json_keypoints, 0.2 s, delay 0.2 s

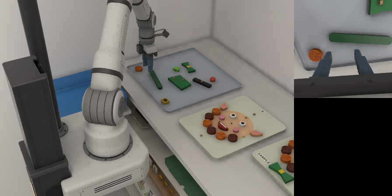R 422 423 901, 0 0 -100, -5 -100 0, 45. Base. Camera -240 -937 1808, 35 73 -58, 89 -45 -3
{"arm": {"points": [422.7, 423.0, 1020.9, 424.1, 455.4, 900.8, 420.6, 390.0, 900.9]}, "base": [0.0, 0.0, 0.000]}

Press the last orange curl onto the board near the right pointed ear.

{"arm": {"points": [413.6, 492.0, 1014.0, 415.0, 525.1, 894.1, 411.5, 459.7, 893.9]}, "base": [-0.1, 0.0, 0.000]}
